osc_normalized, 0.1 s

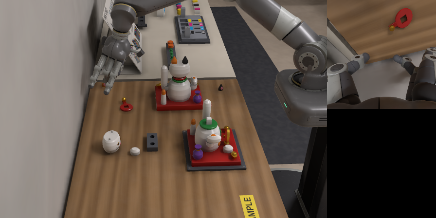R 786 -127 90, 22 -5 -98, 37 93 4, 65, tips 0 -45 171, 30 119 162, 0 43 173, -30 125 157. Base. Camera 647 1365 904, -3 -84 -54, -100 4 0

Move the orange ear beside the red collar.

[0.064, -0.129, -0.043, 0.005, -0.016, 0.085, 0.14, 0.000, 0.000, 0.000, 0.000, 0.000, 0.000, 0.000, 0.000, 0.000, 0.000, 0.000, 0.000, 0.000, 0.000, 0.000]
